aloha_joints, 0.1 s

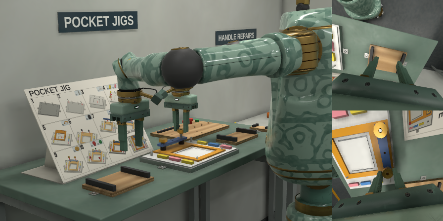R joints 85 35 -92 100 111 -101 -157, 468 -147 81, 0 0 -100, 96 -28 0, 28. L joints 91 50 -92 99 118 -103 61, 487 264 126, 0 0 -100, 35 94 0, 50. Torso joints 361. Base. Camera -39 1518 479, 31 -93 -19, -95 -32 -2
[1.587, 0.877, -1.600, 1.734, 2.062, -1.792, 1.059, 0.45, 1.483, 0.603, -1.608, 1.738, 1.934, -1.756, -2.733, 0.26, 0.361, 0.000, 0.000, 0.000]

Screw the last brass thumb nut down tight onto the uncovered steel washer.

[1.587, 0.877, -1.600, 1.734, 2.062, -1.792, 1.059, 0.45, 1.470, 0.602, -1.609, 1.734, 1.918, -1.748, -2.739, 0.01, 0.361, 0.000, 0.000, 0.000]
